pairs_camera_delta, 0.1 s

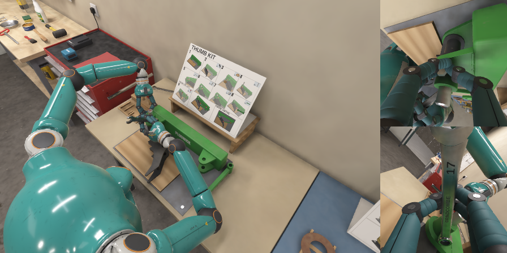R -227 -33 976, -74 -51 44, 42 -86 -29, 0, tips 0 2 142, 12 3 146, -12 3 145. L -218 -69 1085, 9 95 29, 89 -21 41, 0, tips 0 10 145, 12 4 141, -12 -16 147. Base. Camera 900, 0 -66 -75

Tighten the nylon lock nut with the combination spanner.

R: position x=+15 y=-25 z=-3 rotation rx=-13.5 ry=-8.8 rz=+8.2 thumb thumb_x=+0 thumb_y=+20 thumb_z=-14 index index_x=+0 index_y=-17 index_z=-9 middle middle_x=+0 middle_y=-15 middle_z=-9 | L: position x=-1 y=+0 z=-1 rotation rx=+5.0 ry=+3.8 rz=-3.3 thumb thumb_x=+0 thumb_y=-23 thumb_z=-13 index index_x=+0 index_y=+7 index_z=-4 middle middle_x=+0 middle_y=+25 middle_z=-11
